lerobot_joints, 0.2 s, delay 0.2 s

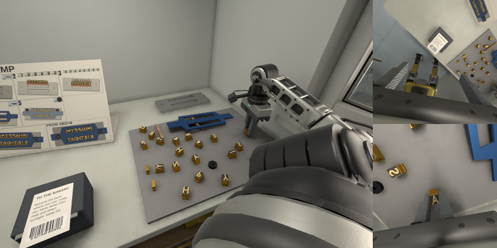R joints -46 55 67 98 -112 107 107, 187 -614 899, 0 0 -100, 73 -68 0, 17. L joints 150 -12 -130 44 -16 106 -135, 402 -42 1276, 0 0 -100, 0 -100 0, 110. Torso joints 388. Base. Head -55 35. Camera 91 -72 1278, 47 -67 -58, -82 -58 0
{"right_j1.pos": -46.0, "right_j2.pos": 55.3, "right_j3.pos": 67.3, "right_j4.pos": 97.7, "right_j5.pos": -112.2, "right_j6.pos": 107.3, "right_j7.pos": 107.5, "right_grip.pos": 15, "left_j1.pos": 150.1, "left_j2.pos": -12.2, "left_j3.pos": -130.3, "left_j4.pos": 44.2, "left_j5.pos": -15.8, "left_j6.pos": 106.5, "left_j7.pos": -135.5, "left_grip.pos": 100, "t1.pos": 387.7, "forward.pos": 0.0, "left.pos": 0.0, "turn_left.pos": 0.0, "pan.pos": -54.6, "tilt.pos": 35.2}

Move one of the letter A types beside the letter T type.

{"right_j1.pos": -44.5, "right_j2.pos": 58.0, "right_j3.pos": 67.4, "right_j4.pos": 102.0, "right_j5.pos": -109.4, "right_j6.pos": 111.3, "right_j7.pos": 112.5, "right_grip.pos": 8, "left_j1.pos": 150.1, "left_j2.pos": -12.2, "left_j3.pos": -130.3, "left_j4.pos": 44.3, "left_j5.pos": -15.8, "left_j6.pos": 106.4, "left_j7.pos": -135.5, "left_grip.pos": 100, "t1.pos": 387.7, "forward.pos": -0.1, "left.pos": 0.1, "turn_left.pos": 0.0, "pan.pos": -54.6, "tilt.pos": 35.2}
